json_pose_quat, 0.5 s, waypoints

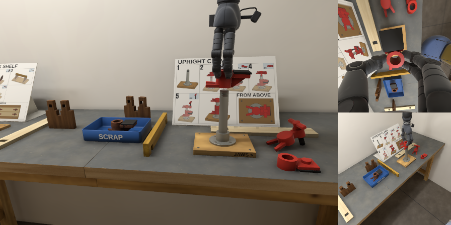R 884 -154 244, -1 1 -100, -100 -8 0, 34, tips 0 -29 176, 15 27 178, -15 27 177. Base. Camera 241 -303 311, 85 45 -29, 46 -89 -3
{"arm": {"position": [0.884, -0.154, 0.244], "rotation": [0.003, -0.736, 0.677, 0.006], "gripper": 0.034, "thumb": [0.000, -0.029, 0.176], "index": [0.015, 0.027, 0.178], "middle": [-0.015, 0.027, 0.177]}, "base": [0.000, 0.000, 0.000]}

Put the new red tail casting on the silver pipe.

{"arm": {"position": [0.884, -0.155, 0.239], "rotation": [-0.018, -0.736, 0.677, -0.017], "gripper": 0.019, "thumb": [0.000, -0.001, 0.164], "index": [0.015, 0.003, 0.170], "middle": [-0.015, 0.003, 0.169]}}
